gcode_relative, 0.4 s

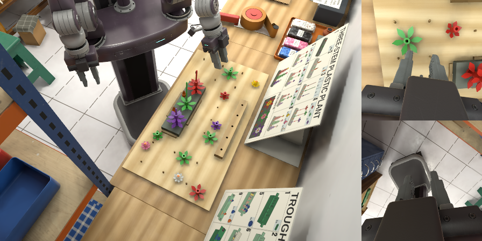R 270 -239 135, 14 -3 -99, -19 -98 0, 32. L 362 227 90, 35 16 -92, 42 -91 1, 32. Camera 937 -208 873, -46 21 -87, 43 90 -1

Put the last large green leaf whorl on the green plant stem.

T2 G91 G1 X-0.4 Y28.5 Z-16.8 A1.8 B-4.3 C11.1 S31.8
